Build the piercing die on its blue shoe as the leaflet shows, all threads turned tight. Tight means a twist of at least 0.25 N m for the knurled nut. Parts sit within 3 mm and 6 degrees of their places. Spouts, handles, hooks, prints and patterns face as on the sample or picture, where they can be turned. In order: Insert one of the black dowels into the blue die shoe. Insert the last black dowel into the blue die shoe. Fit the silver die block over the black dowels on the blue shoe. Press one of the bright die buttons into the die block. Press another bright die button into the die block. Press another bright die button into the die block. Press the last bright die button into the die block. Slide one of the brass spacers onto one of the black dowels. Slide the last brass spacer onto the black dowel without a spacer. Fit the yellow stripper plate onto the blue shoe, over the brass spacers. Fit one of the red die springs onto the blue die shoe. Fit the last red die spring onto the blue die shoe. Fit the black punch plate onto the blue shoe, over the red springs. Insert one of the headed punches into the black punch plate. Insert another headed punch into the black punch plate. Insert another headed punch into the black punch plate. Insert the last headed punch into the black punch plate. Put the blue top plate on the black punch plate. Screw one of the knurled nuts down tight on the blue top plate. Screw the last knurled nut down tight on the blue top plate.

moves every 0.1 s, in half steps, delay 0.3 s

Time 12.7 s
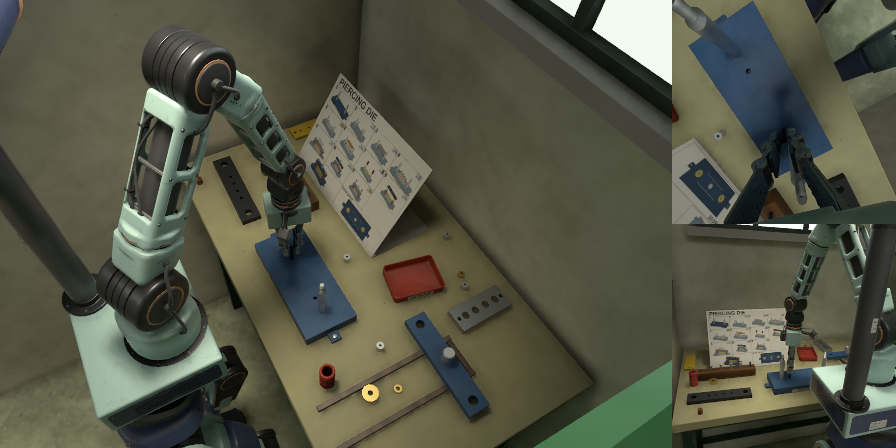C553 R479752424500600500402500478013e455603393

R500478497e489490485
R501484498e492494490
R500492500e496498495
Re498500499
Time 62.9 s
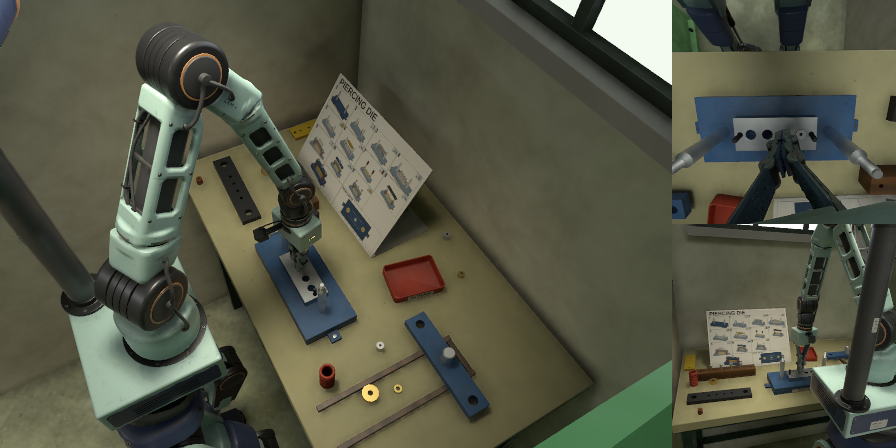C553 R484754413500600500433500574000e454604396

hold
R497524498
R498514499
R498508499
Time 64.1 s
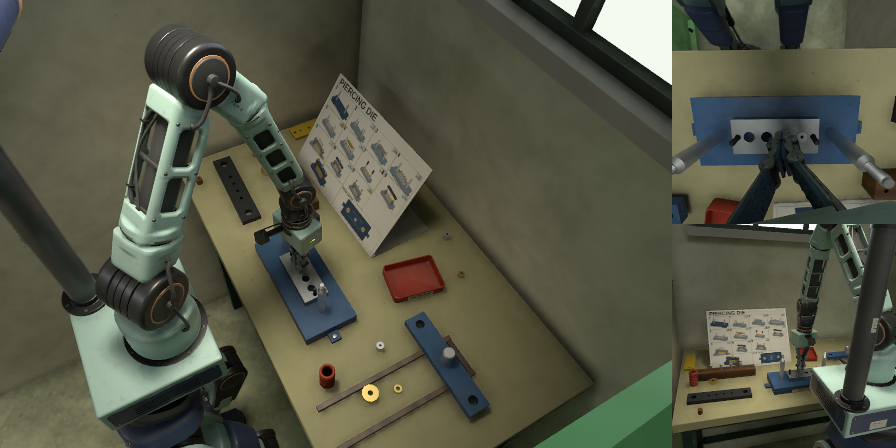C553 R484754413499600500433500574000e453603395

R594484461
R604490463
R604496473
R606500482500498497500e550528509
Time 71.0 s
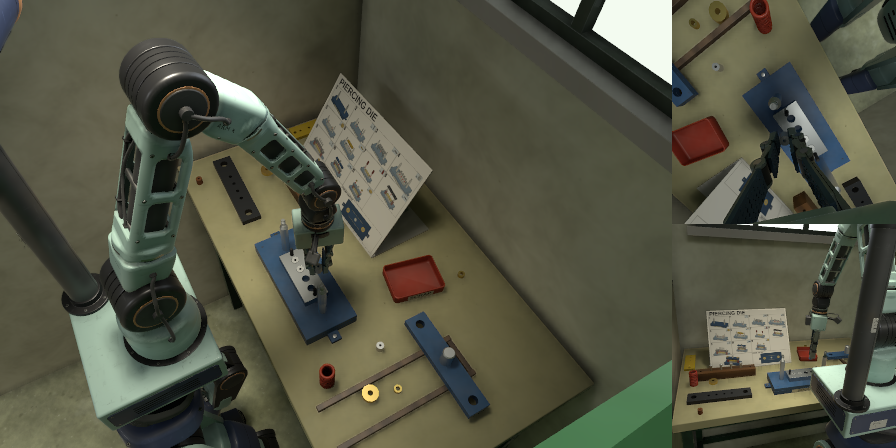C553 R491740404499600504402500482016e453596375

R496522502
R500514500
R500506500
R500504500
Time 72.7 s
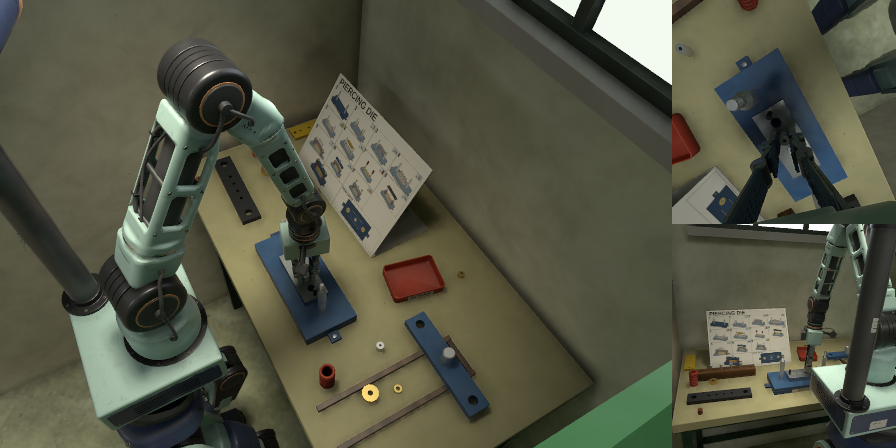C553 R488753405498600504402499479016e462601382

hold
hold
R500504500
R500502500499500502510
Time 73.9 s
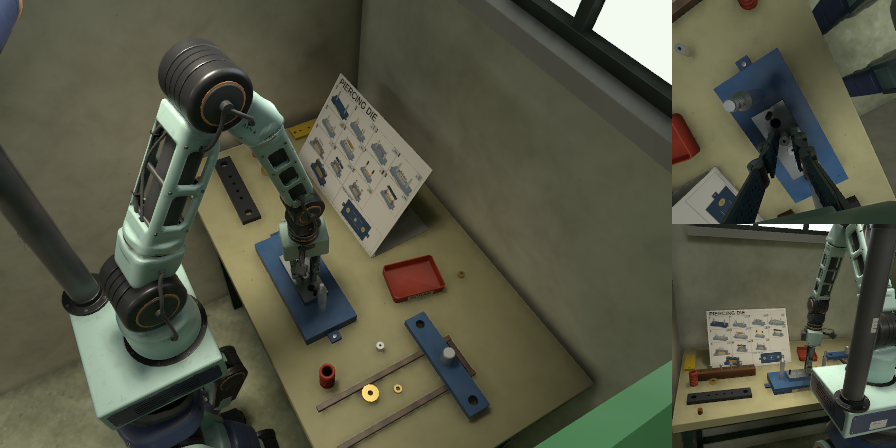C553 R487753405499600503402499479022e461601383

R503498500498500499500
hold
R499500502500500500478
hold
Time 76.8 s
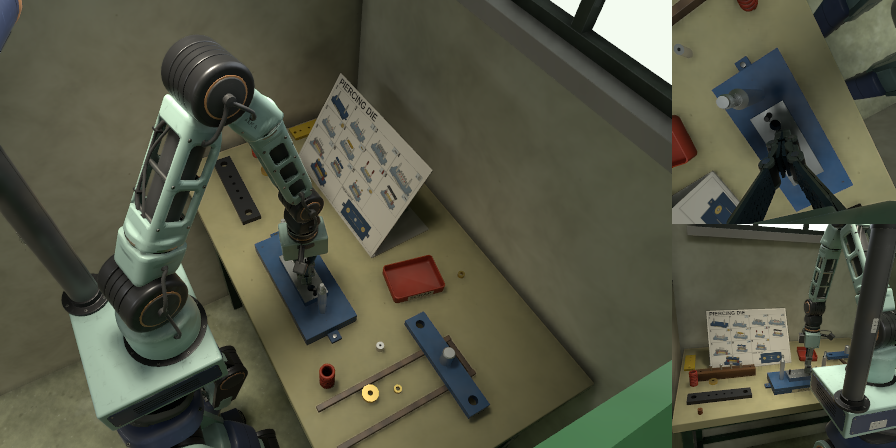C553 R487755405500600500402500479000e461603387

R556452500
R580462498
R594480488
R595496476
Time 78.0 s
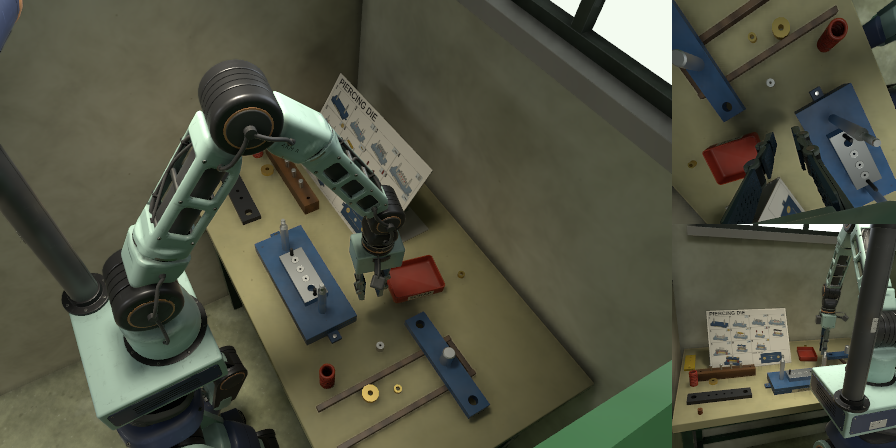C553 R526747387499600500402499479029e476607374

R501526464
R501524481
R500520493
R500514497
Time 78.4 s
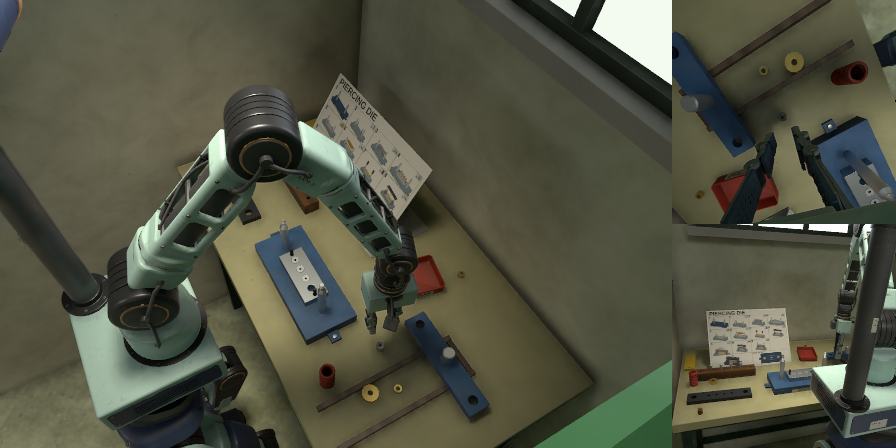C553 R529753371499600500402499479029e481609367

R500506500
R499504502
hold
hold
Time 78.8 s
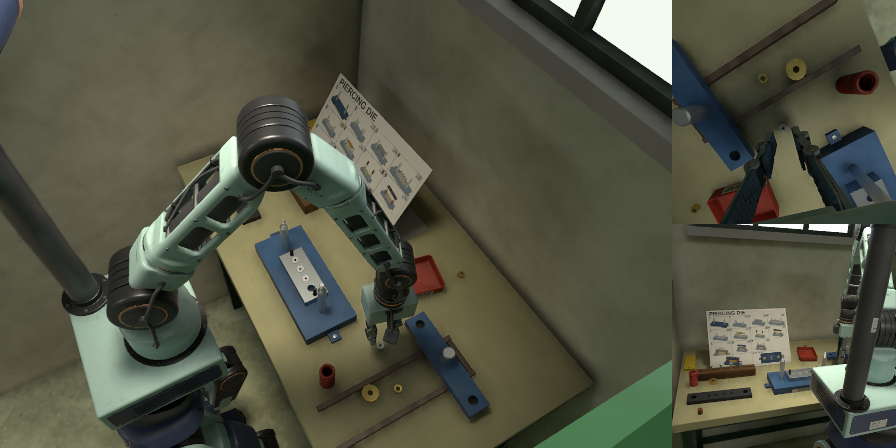C553 R529756369499600500402499479029e484611367

hold
R500512500
R500522500
R500528500
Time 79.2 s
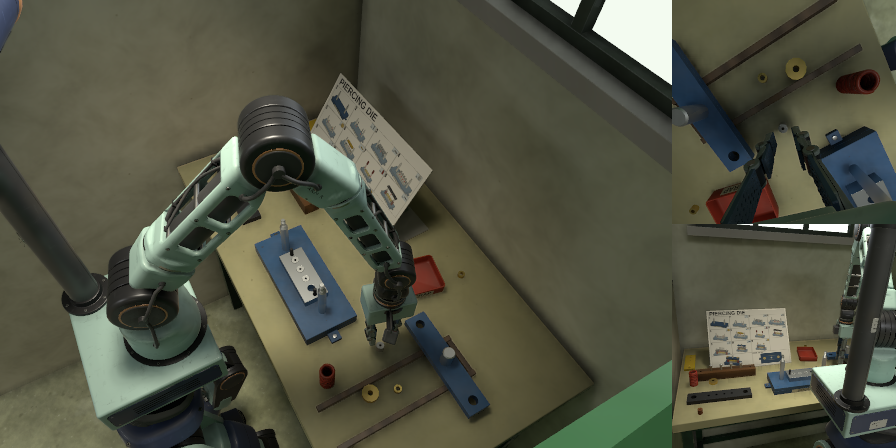C553 R529757370499600500402499479029e484611367

R500526500500498500500
R500522500
R501514498
R500508500
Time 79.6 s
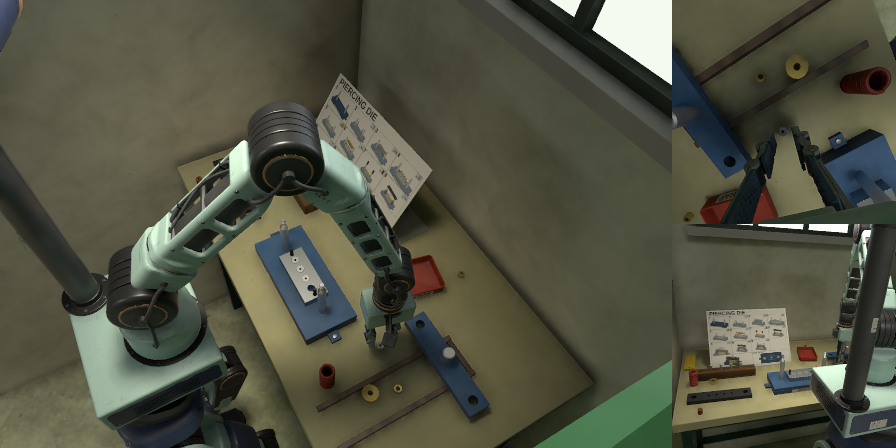C553 R529762370499600500402499478029e487615367

R500504500
hold
hold
R500500500500500500471
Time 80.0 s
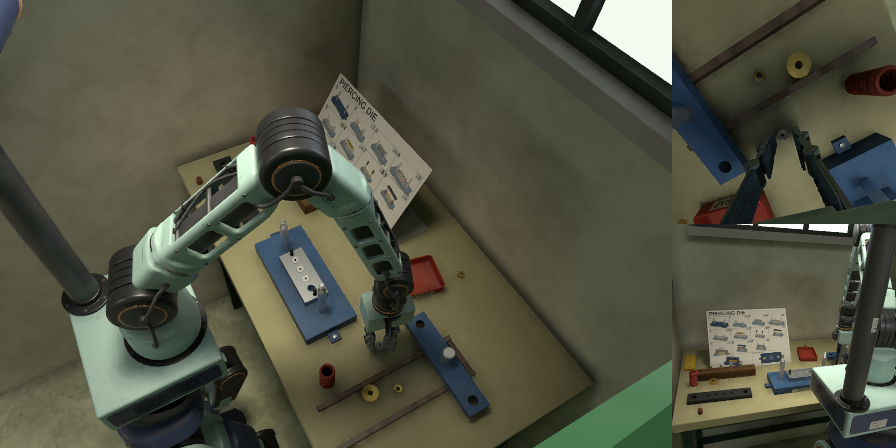C553 R529764370499600500402499478029e489616367

hold
hold
hold
hold
hold
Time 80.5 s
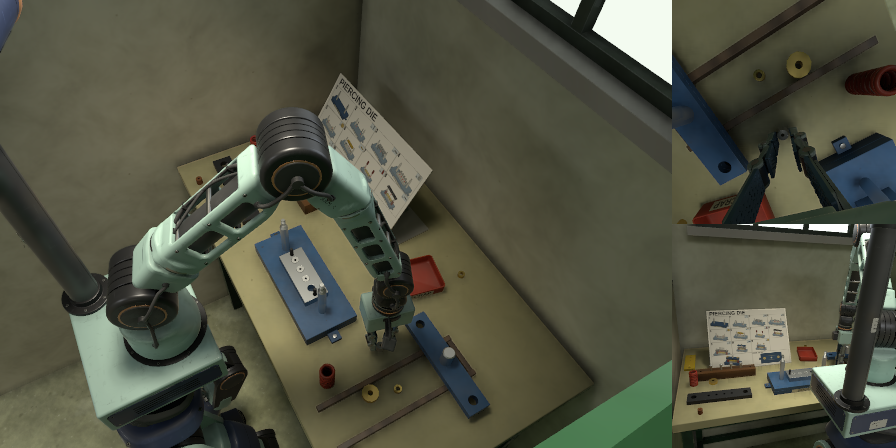C553 R529765370499600500402499478017e489616367

hold
hold
R500486503
R501472508
R499464526
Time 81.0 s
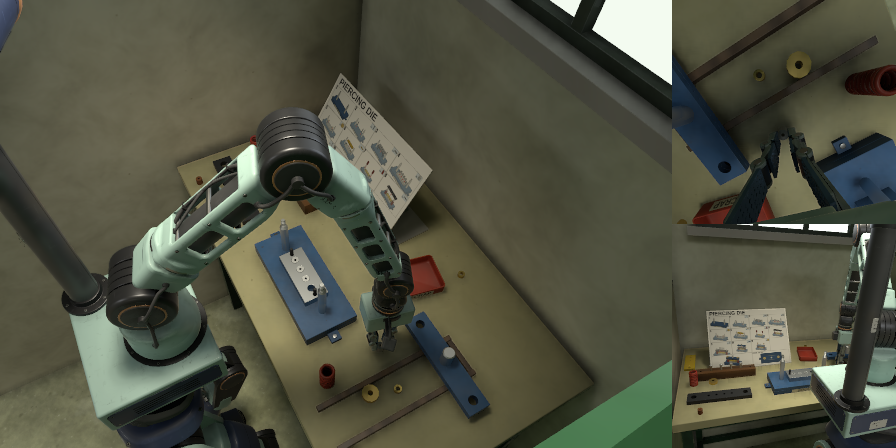C553 R529765370499600500402499478016e489616367

R495460548
R489454575
R479454588
R465456591e448474546
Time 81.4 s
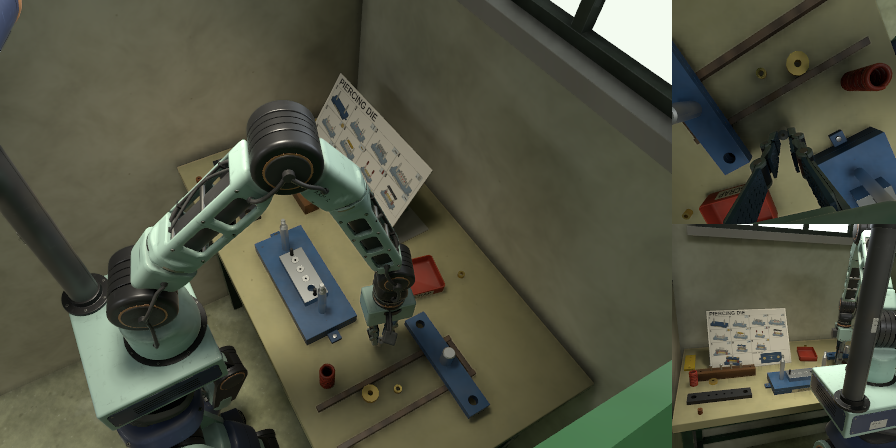C553 R529758374500600500402500478016e483612370

R450458585
R430462571500502500500
R416466553
R405474531
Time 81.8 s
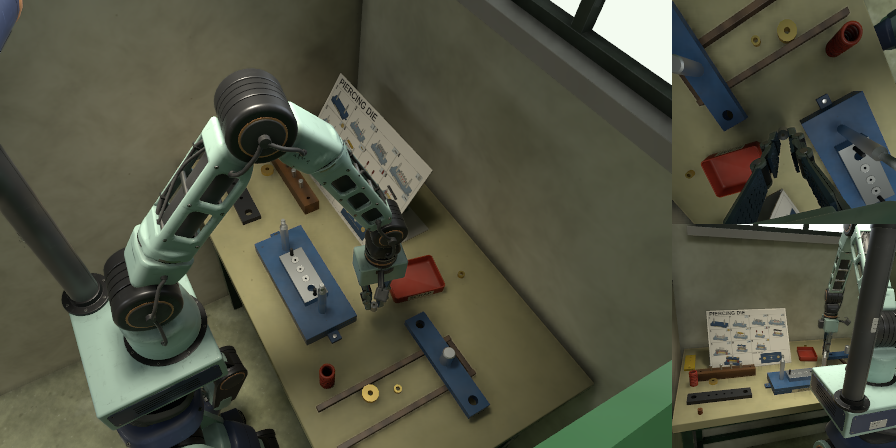C553 R523748392500600500402500478016e472606380

R399486515
R412502504
R433514497
R459524496
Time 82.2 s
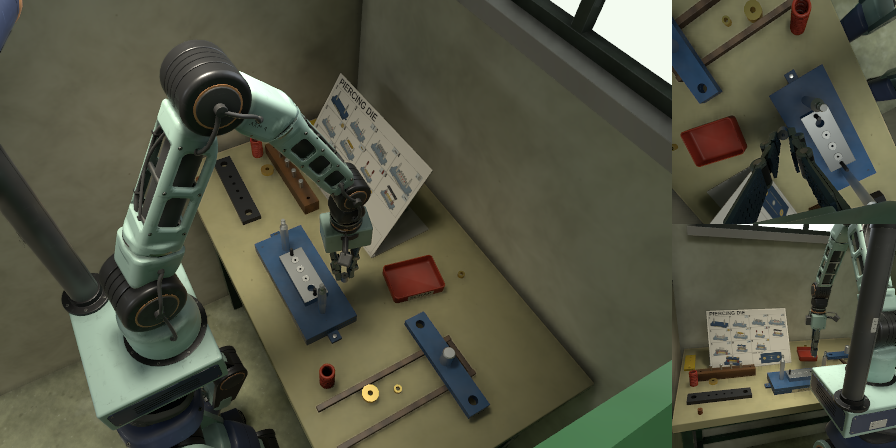C553 R503742402500600499402500479016e457598380

R482526497
R493522500
R497514500
R500508500
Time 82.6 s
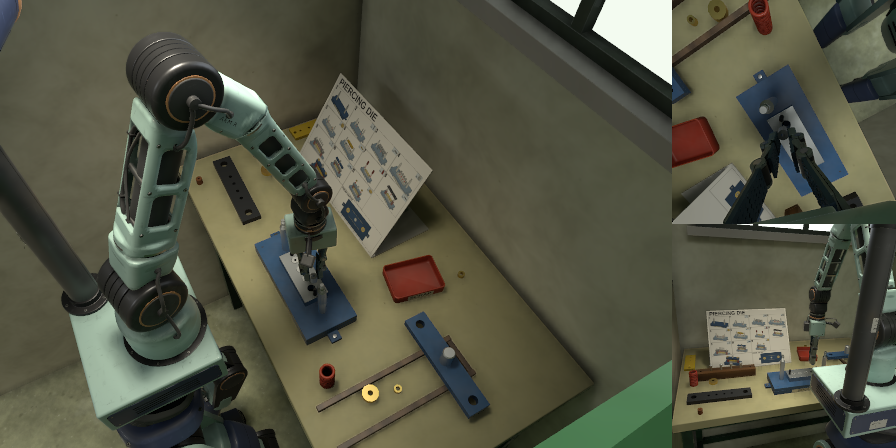C553 R491745402500600499402500479016e455598381

hold
hold
R502500501
hold
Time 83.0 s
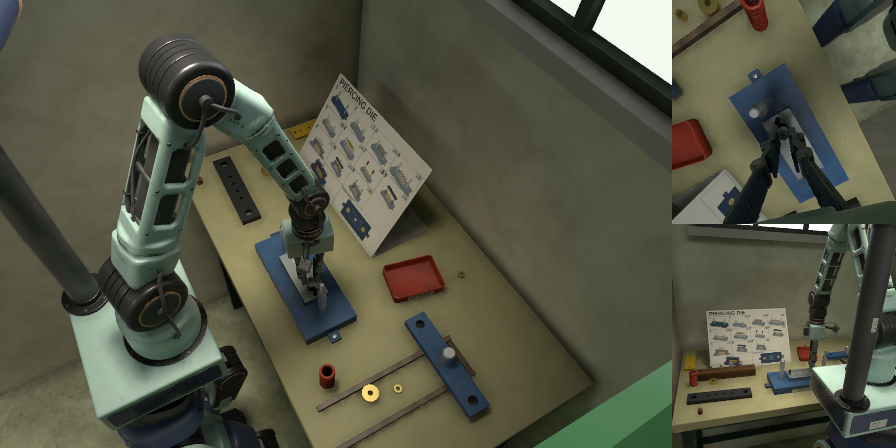C553 R490748402500600499402499479016e457599382

R500500500
hold
R500506500
R500514500
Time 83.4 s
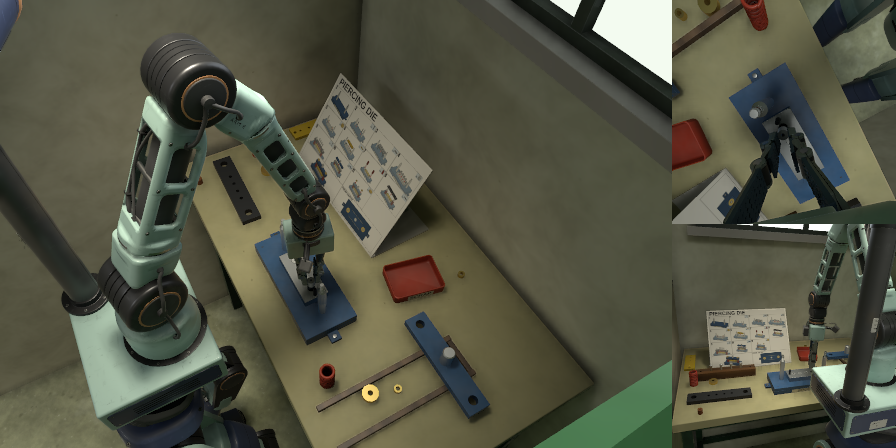C553 R490748402500600499402499479016e457599382

R503516500
R501514498
R500512500
R499510502
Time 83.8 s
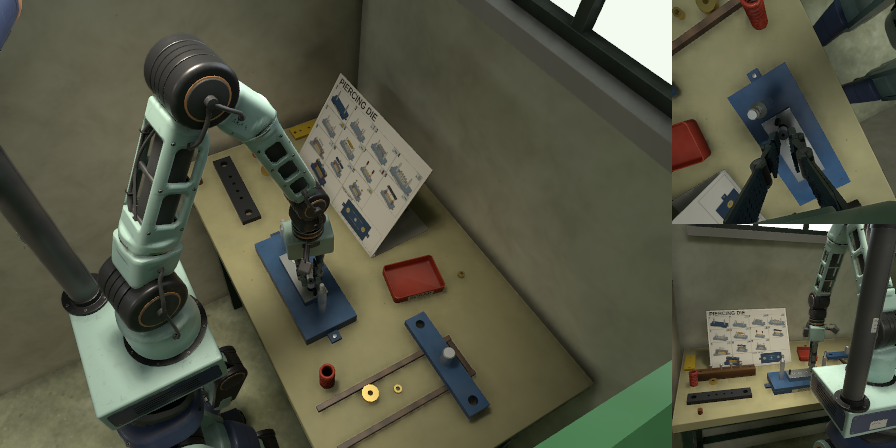C553 R490750402500600499402499479016e459600383

R499510502
R500512500
hold
R500508500
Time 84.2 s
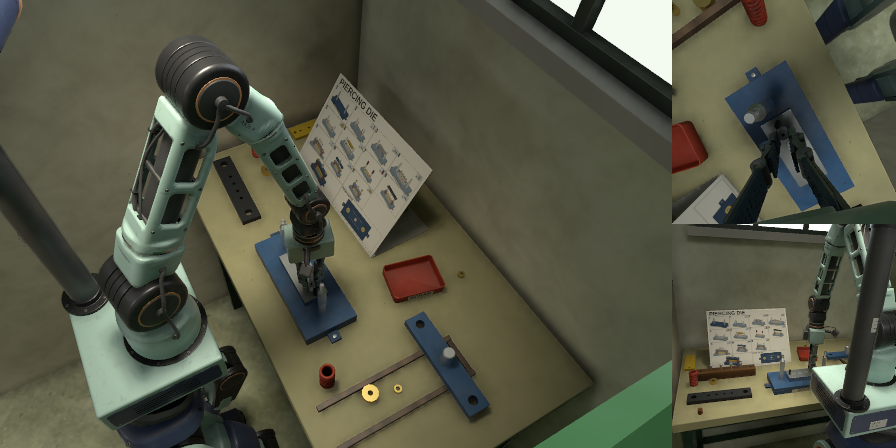C553 R490752402500600499402500479016e461602384

hold
R500508500
hold
R500504500
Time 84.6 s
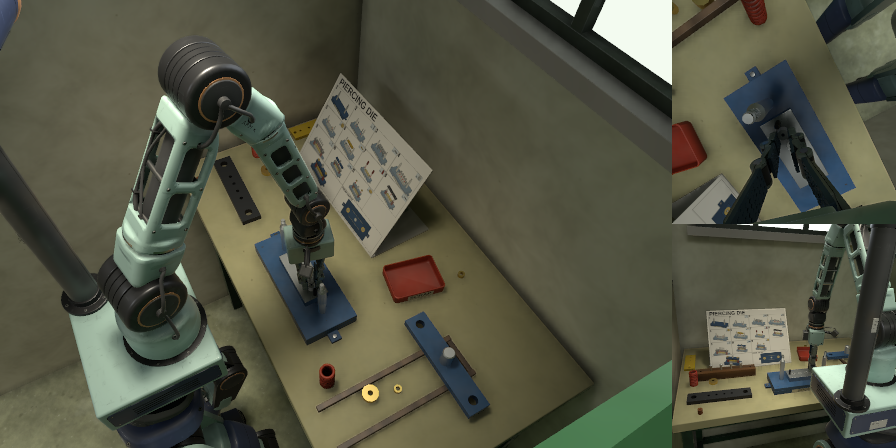C553 R490753402500600499402500479016e462602385

R500502500502500501510
R500502500502500501506
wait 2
R500498500
R500492500
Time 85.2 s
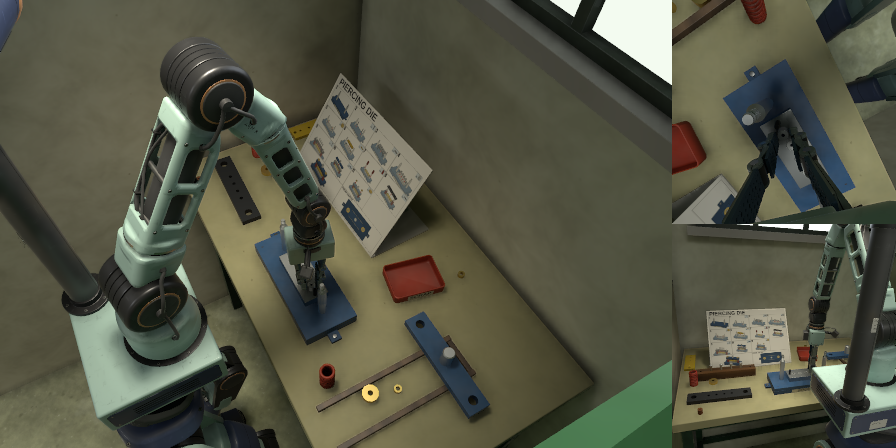C553 R490753402499600500402499479022e462602384

R500486500
R498488499
R500494500
hold
hold
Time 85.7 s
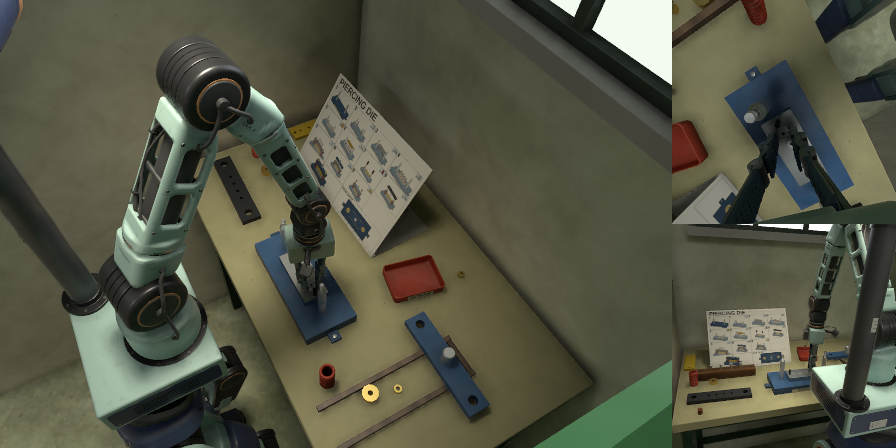C553 R490751402499600500402499479022e460601383

R500500500498500499478
hold
hold
hold
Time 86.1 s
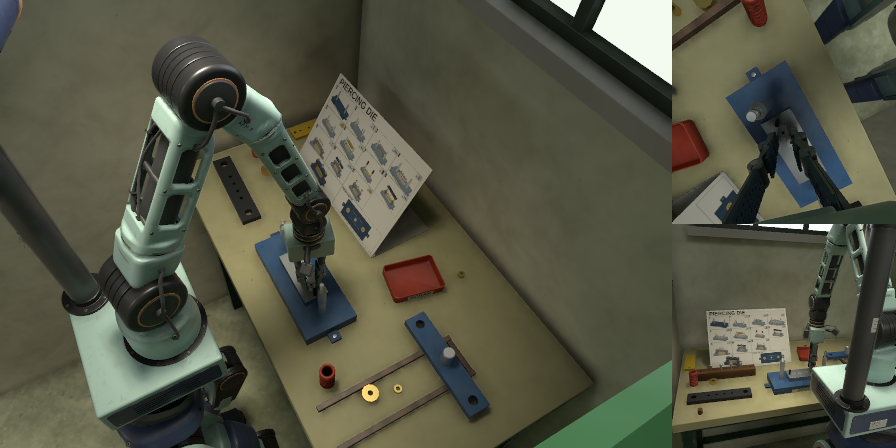C553 R490751402499600500402499479022e460601383

hold
hold
hold
R498506499
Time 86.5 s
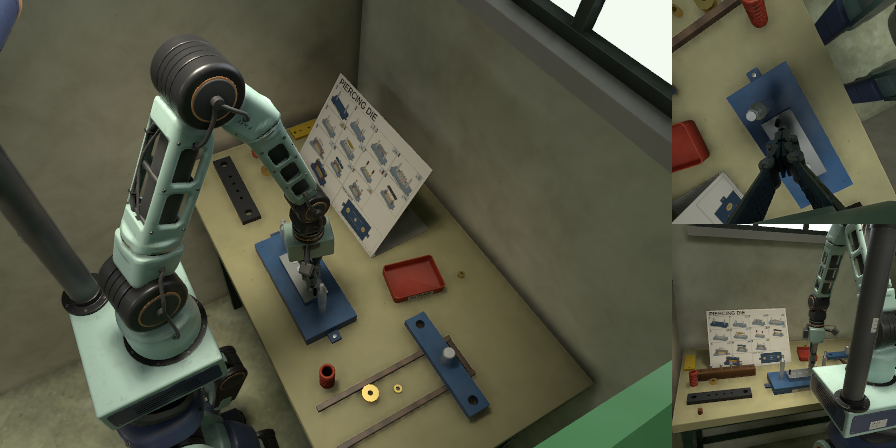C553 R490751402500600499402500479000e460601383

R498514499
R498518499
R498524499
R498532499
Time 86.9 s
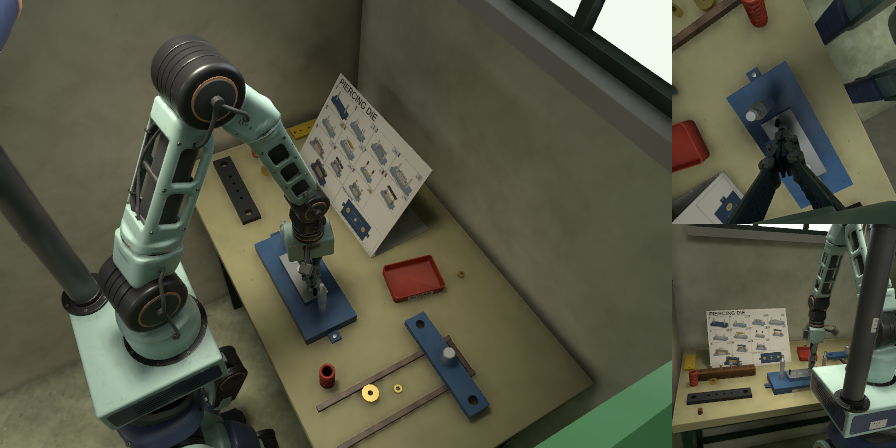C553 R490752402500600499402500479000e460601384

R498536499
R498536499
R498534499
R497530498
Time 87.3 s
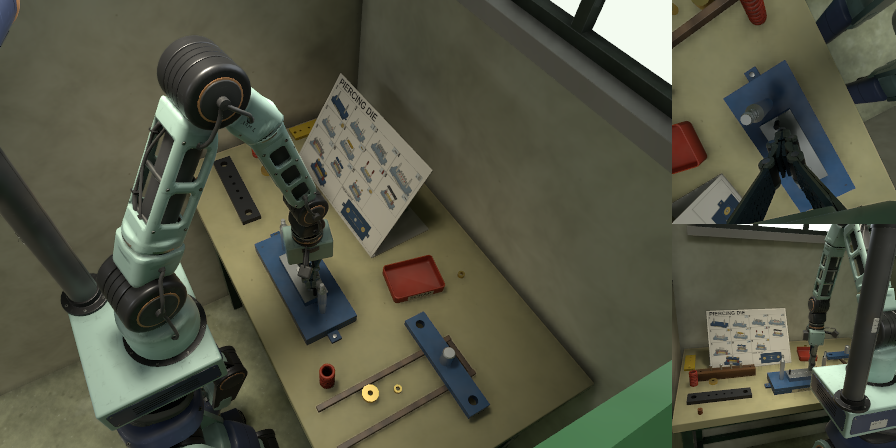C553 R490754402500600500402500479000e463603386

hold
R498522499
R500514500
R500508500
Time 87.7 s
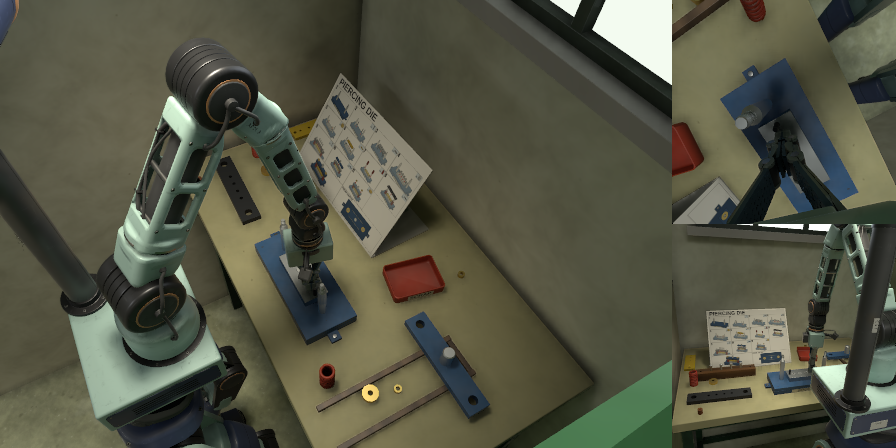C553 R490756402500600500402500479000e464603386

R500504500
hold
hold
R502490501
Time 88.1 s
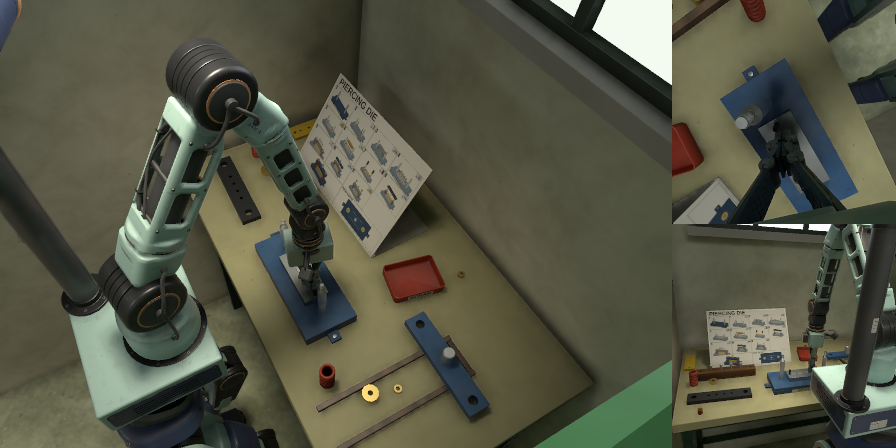C553 R490756402500600499402500479000e463603386

R503476500
R506456499
R514442500500500500529e458474473
R537434499500502500500e464478472
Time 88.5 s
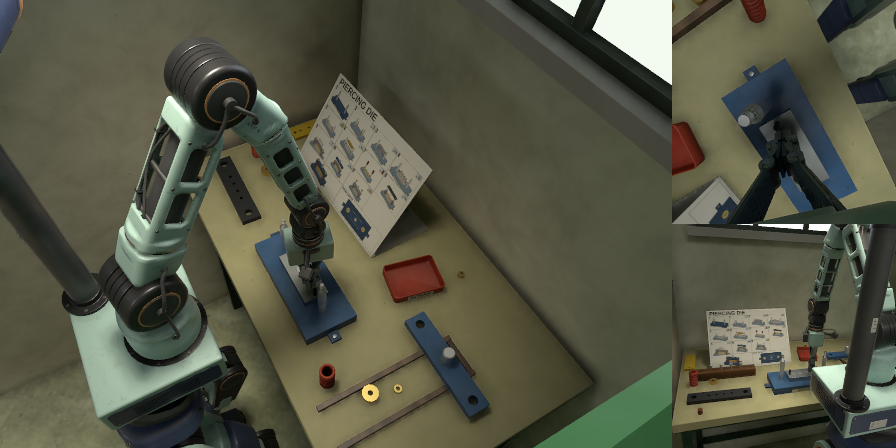C553 R490753402500600499402500479000e461602384

R560434498500504500500
R581450496500506500500
R592470491499506502500
R595490484499508502500
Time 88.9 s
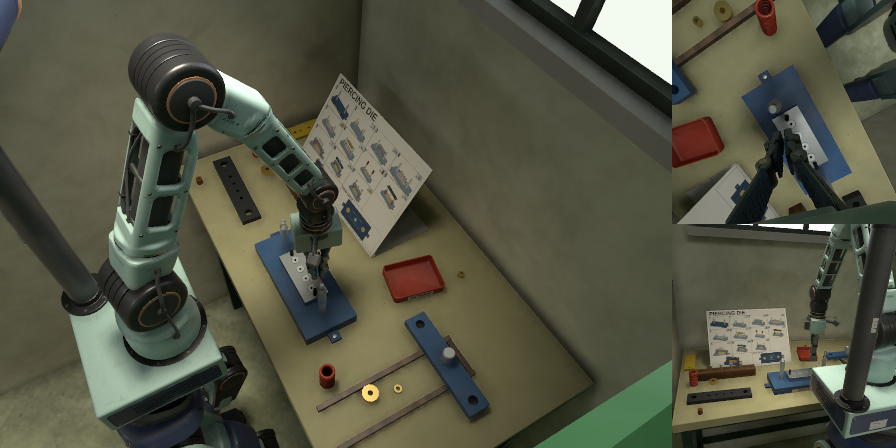C553 R498739402500600500402500480017e454597378

R599504474500508500500
R593516462501508498500
R583522451501510498500
R570526439500510497500
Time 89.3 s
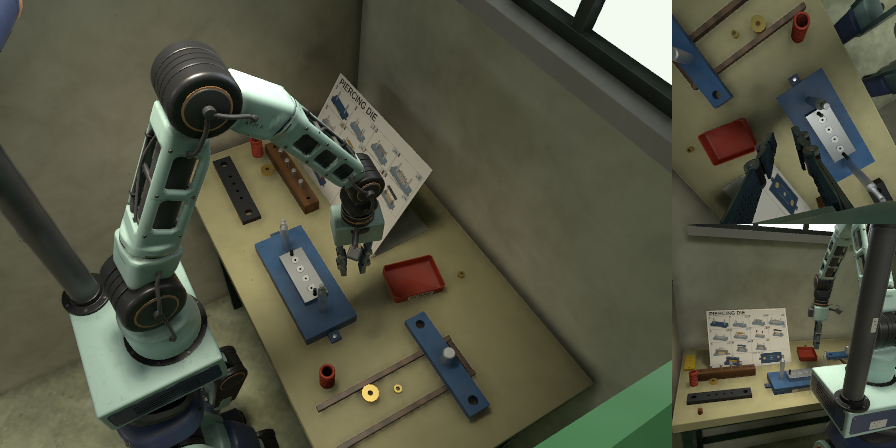C553 R519735399499600500401499486029e464601378

R558530428500510497500
R545530419501508498500
R533528408500508500500
R518528405498508499500e526514470
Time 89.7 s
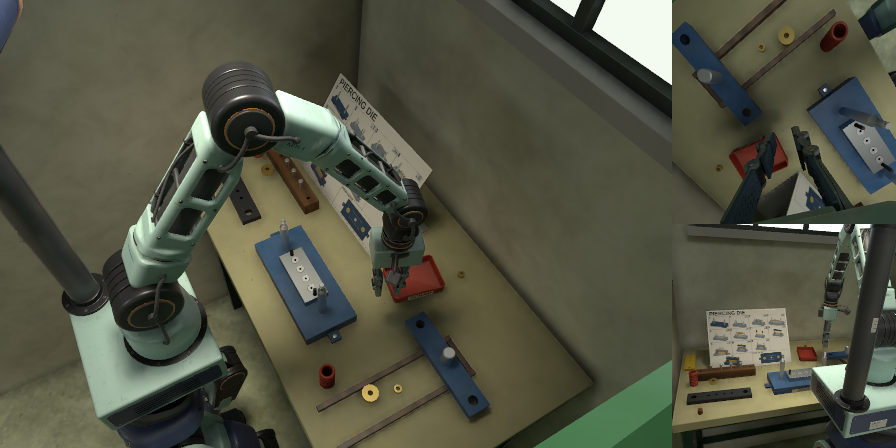C553 R535741386499600500400499493029e476607376

R506530404500508497500e523512467
R495530406501508498500
R491532405500508500500
R490532424
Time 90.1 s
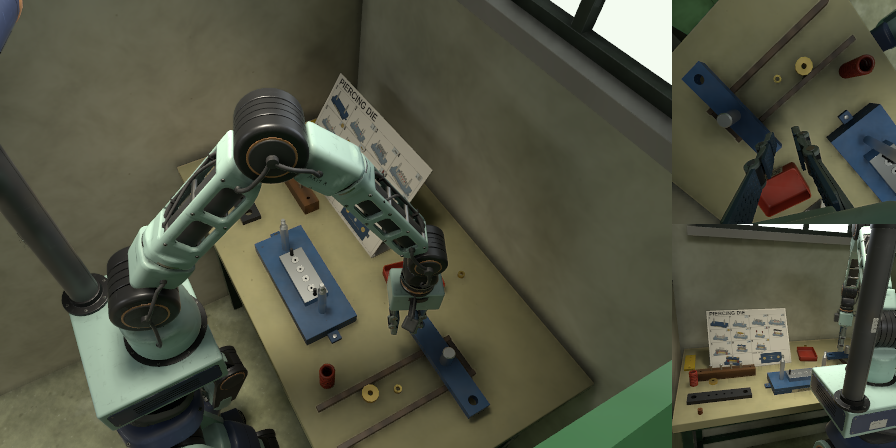C553 R540748365499600500400499499029e483611368

R489530443498504499500
R491526464
R494524481
R499520492
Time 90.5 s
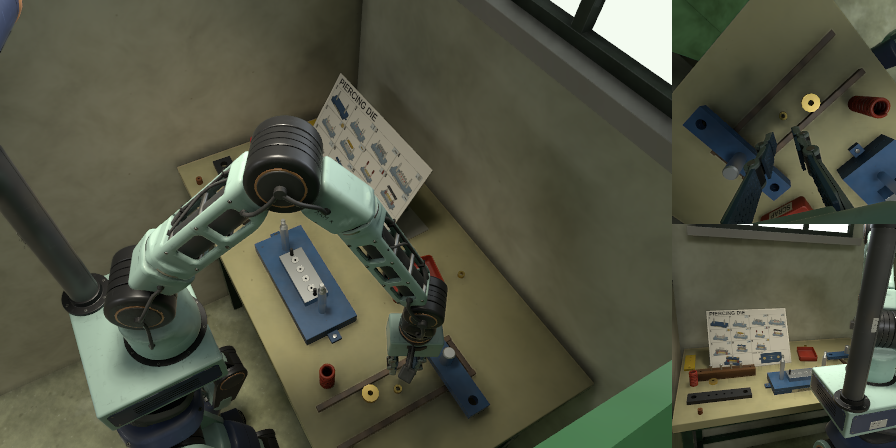C553 R538754348499600501400499504029e487614359

R500512500
R502506501
R500504500
hold
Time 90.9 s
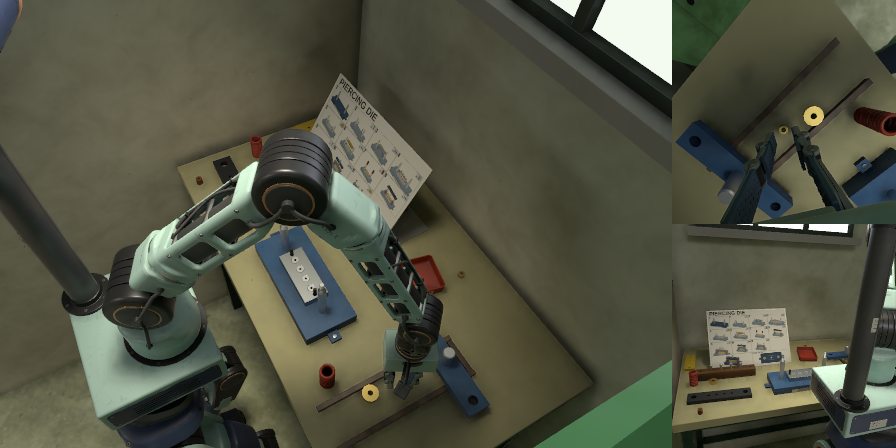C553 R537759345500600500400500504029e490616357

hold
hold
R500510500
R500522500
R501528498
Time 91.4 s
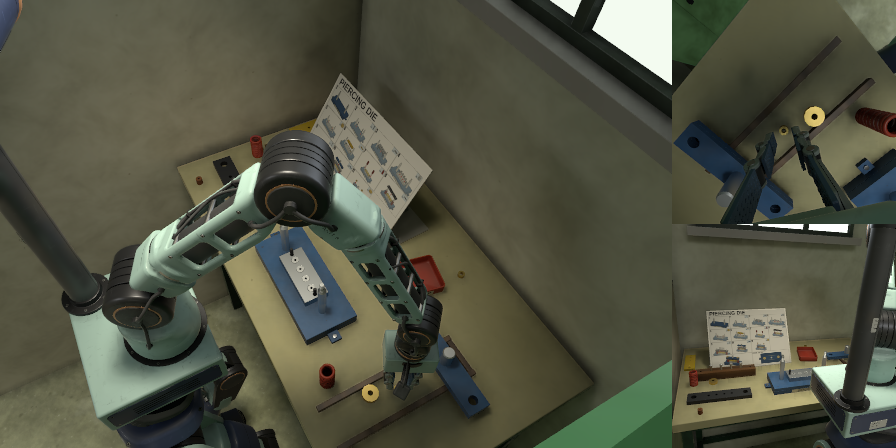C553 R537759345500600500400500504029e490616357

R500528497
R498520499
R500516500
R502508501
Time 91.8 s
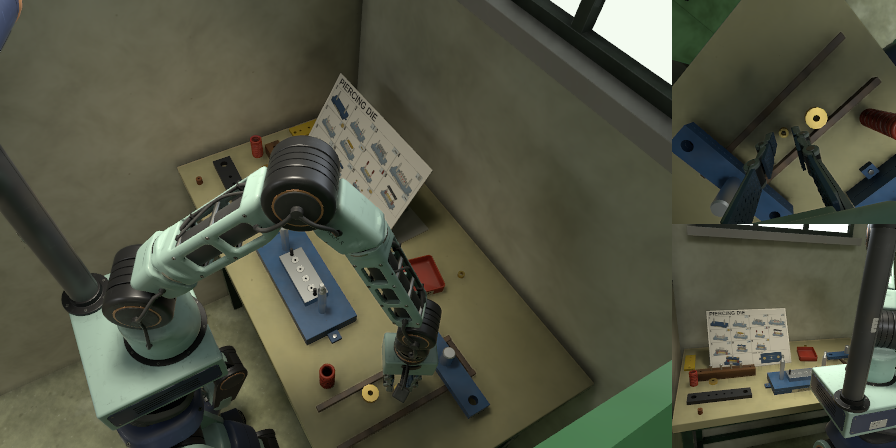C553 R537764345500600500400500504029e493619356

R500504500
R498502499500502500471
hold
R500500500
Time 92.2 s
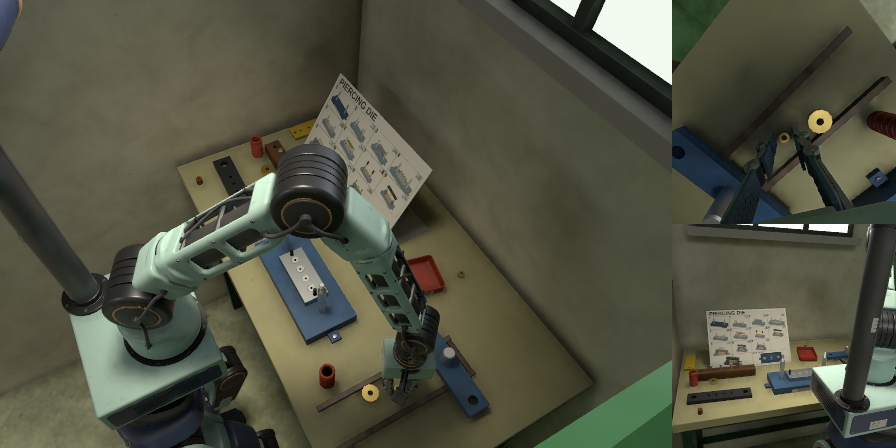C553 R537767345500600500400500504029e494621356

hold
hold
hold
hold
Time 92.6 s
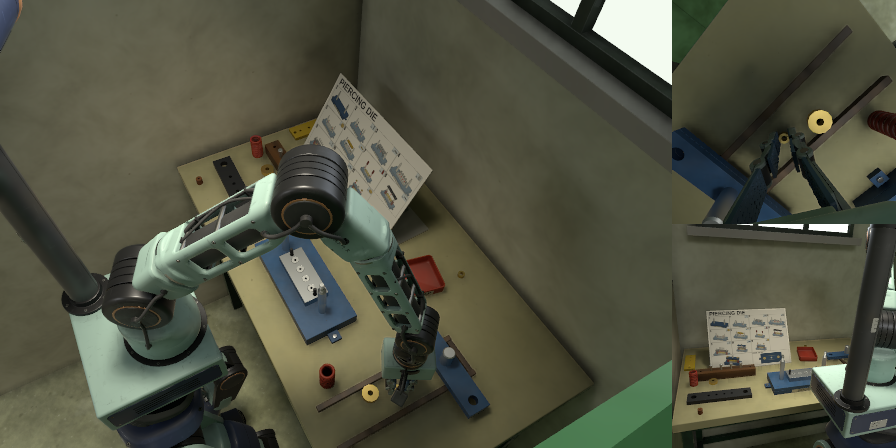C553 R537767345500600500400500505016e495621356

hold
R499488502
R499474509500498500500
R496464527500496500500
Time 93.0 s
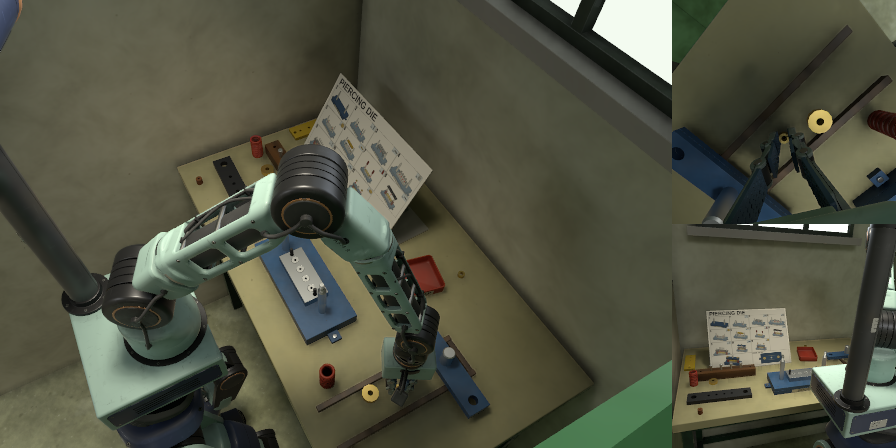C553 R537767345500600500400500505016e495621356

R494460547499494502500
R491460572499490502500
R485464587500488500500
R477466592500486500500
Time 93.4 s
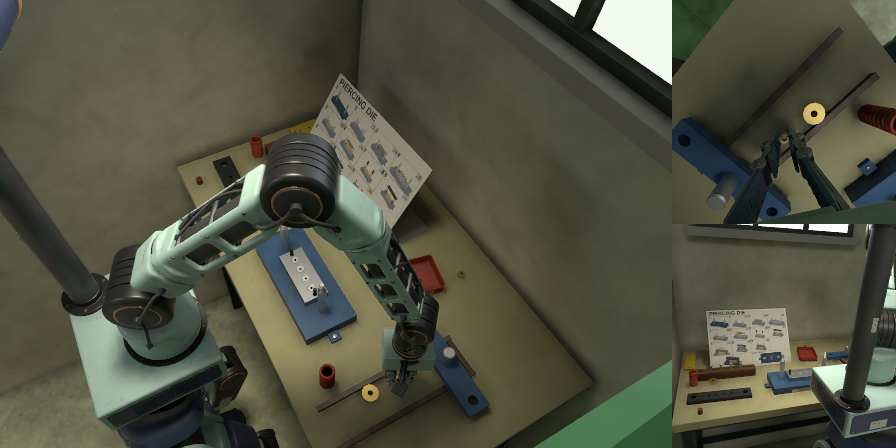C553 R536760351500600500400500502016e490616360

R472468595502486501500e461476551
R468472595502486501500e461480548
R462476593500486500500e460480540
R455476588500484500500
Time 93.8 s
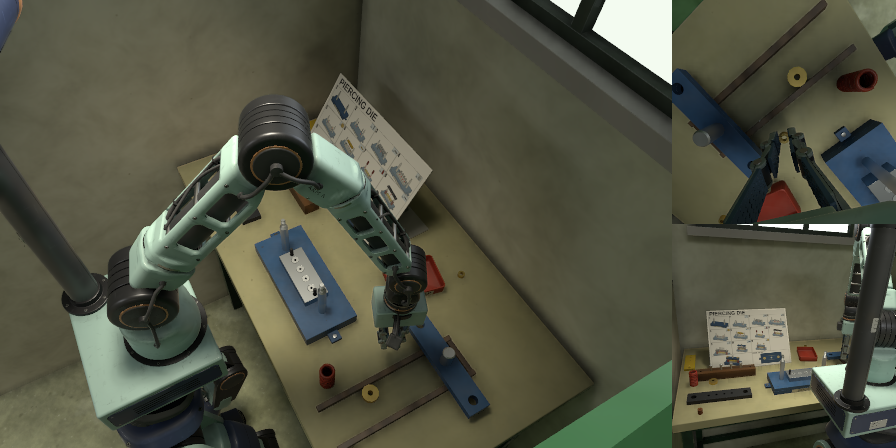C553 R532752370500600500400500492016e481610371

R449476586502484501500
R443474585502484501500
R439476577499486502500
R435476572502486501500
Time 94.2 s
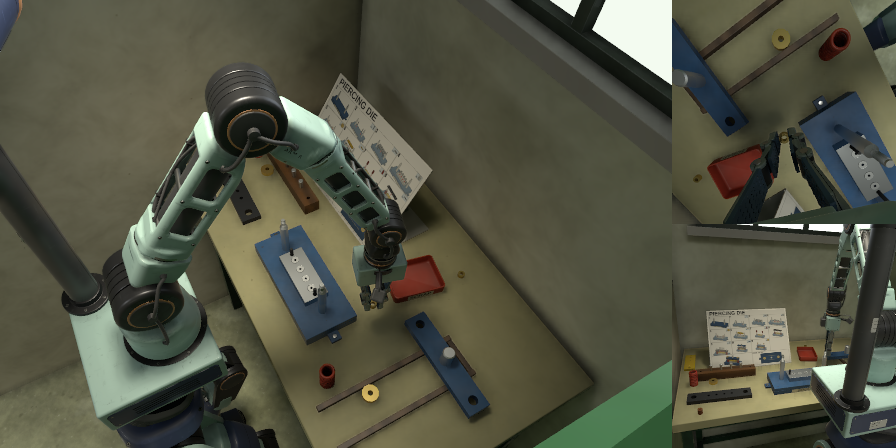C553 R522747391500600500402500480016e472605378

R429476570502484501500
R422478565502484501500
R420480561500486500500
R416484556499486502500
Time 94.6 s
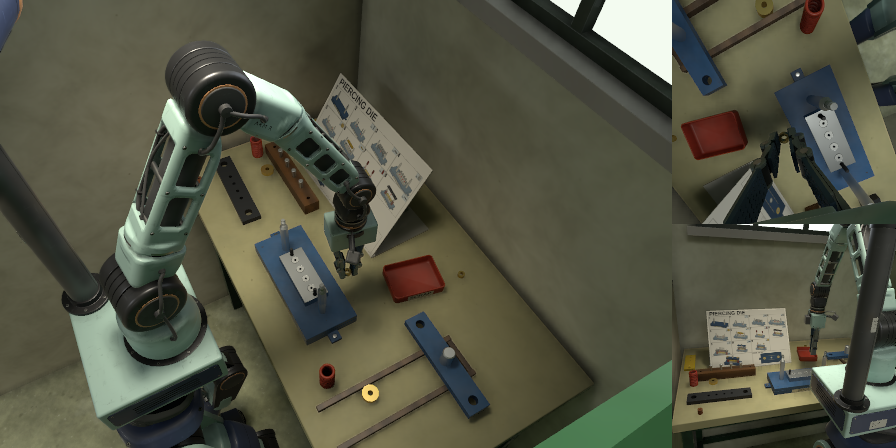C553 R507741407500600500405500469016e461601382

R413488551500486503500
R424496539502488501500
R439504528502492501500
R462512520500494503500
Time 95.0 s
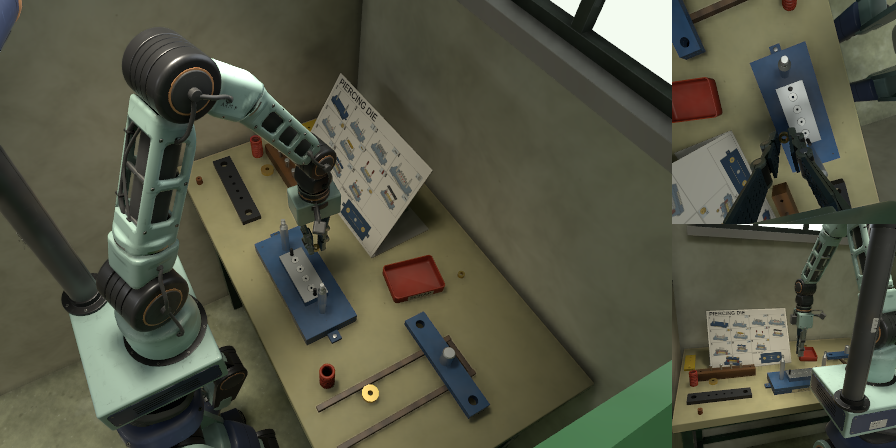C553 R489737419500600499409500459016e450597383

R479518509
R491518506
R499512502
R500508500
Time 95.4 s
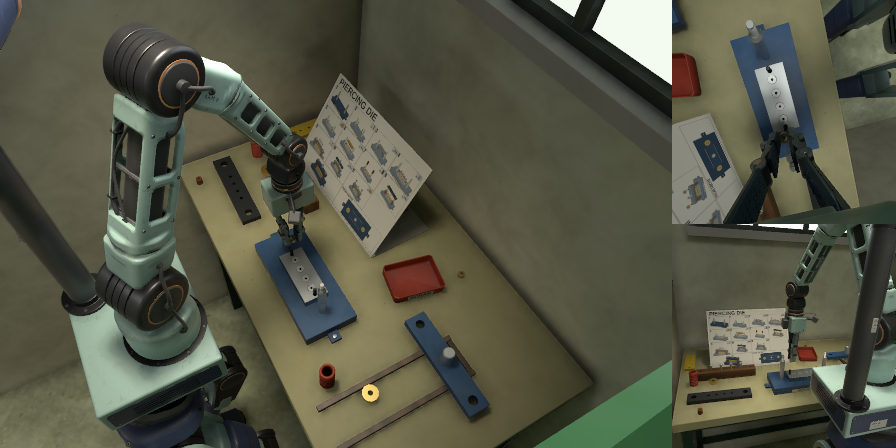C553 R479740423499600499411499454016e448597385

hold
R500502500
hold
hold
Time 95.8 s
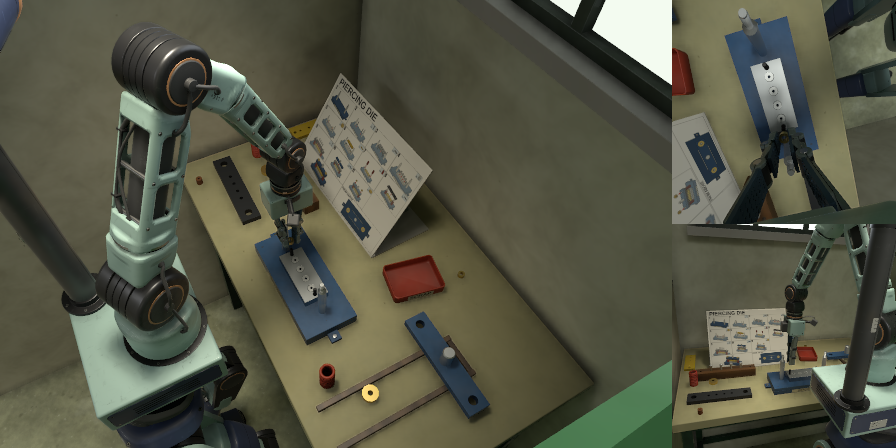C553 R478742423499600500411499455016e449598386

hold
R500506500
R500514500501500498500
R501520498
R501522498e506510519
R500522500
